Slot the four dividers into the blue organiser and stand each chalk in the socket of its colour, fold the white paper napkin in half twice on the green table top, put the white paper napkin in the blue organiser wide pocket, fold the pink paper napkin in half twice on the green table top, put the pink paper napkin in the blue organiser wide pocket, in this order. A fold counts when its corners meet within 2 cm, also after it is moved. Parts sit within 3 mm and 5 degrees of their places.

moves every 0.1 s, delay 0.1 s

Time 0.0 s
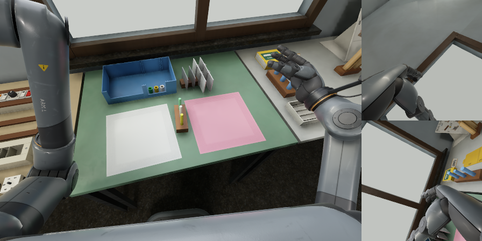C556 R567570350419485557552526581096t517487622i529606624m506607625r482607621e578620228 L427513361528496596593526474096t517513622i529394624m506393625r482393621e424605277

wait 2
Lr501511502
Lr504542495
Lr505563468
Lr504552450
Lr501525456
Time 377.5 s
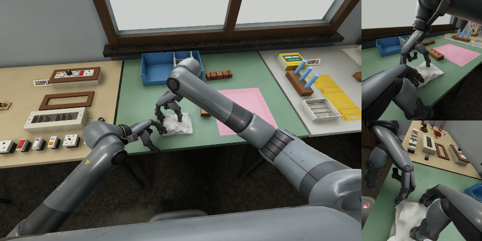C556 R492640349520594473409528529064t517506623i527587624m506587624r487540567e569602297 L481638321555582485481495402063t517493624i527414625m506413625r487460567e406612227

L483501499
L491501499
hold
L500500501
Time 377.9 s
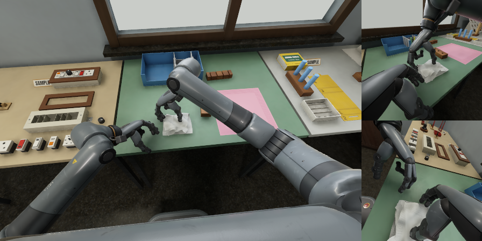C556 R492640349520594473409528529064t517506623i527587624m506587625r487540567e569602297 L475638321555582485481495402064t517493624i527414625m506413625r487460567e403609224

hold
L502500500500500499500
L512498499501499494500
L523495498502499490500
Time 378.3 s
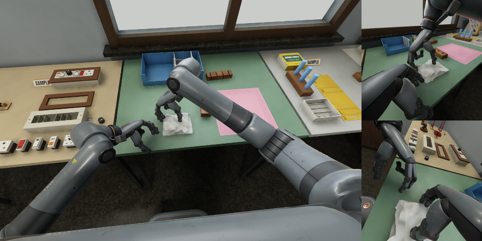C556 R492640349520594473409528529064t517506623i527587624m506587625r487540567e569602297 L475638321555582485481495402064t517493624i527414625m506413625r487460567e403609224

L528496499502500491500
L528499501501500495500
L522505502
L515508502500500499500
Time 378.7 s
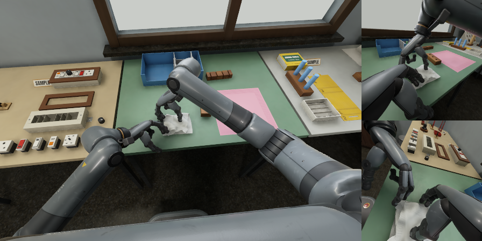C556 R492640349520594473409528529064t517506623i527587624m506587625r487540567e569602297 L486637321564575487481499402064t517493624i527414625m506413625r487460567e409613224

L507508501
L502506501
L499505501
hold
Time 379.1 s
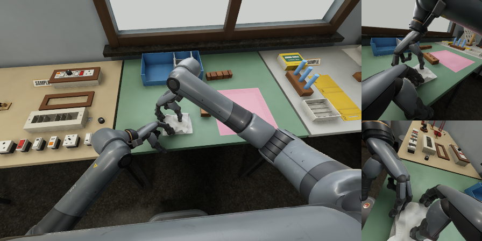C556 R492640349520594473409528529064t517506623i527587624m506587625r487540567e569602297 L490640321565575487481500402064t517493624i527414625m506413625r487460567e411615225

L497502500
L496501500
L496501500
L496500500
